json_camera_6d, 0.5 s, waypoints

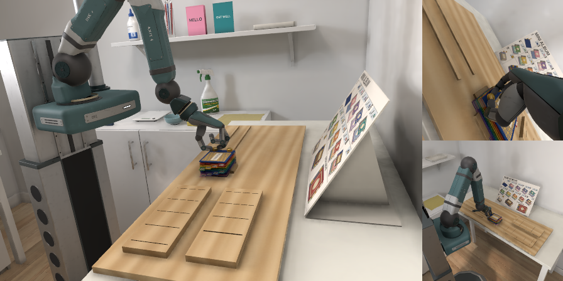R 13 35 1040, 15 98 14, 99 -15 -1, 4, tips 15 33 107, 18 60 108, 6 43 66. Base. Camera 414, -9 -95 -31
{"arm": {"position": [0.013, 0.035, 1.040], "rotation": [-0.007, -0.137, 0.991, 0.988, -0.153, -0.015], "gripper": 0.004, "thumb": [0.015, 0.033, 0.107], "index": [0.018, 0.060, 0.108], "middle": [0.006, 0.043, 0.066]}, "base": [0.000, 0.000, 0.000]}

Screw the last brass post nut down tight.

{"arm": {"position": [0.012, 0.036, 1.040], "rotation": [0.275, -0.381, 0.883, 0.947, -0.052, -0.317], "gripper": 0.000, "thumb": [0.020, 0.052, 0.095], "index": [0.022, 0.041, 0.096], "middle": [0.006, 0.044, 0.063]}, "base": [0.000, 0.000, 0.000]}
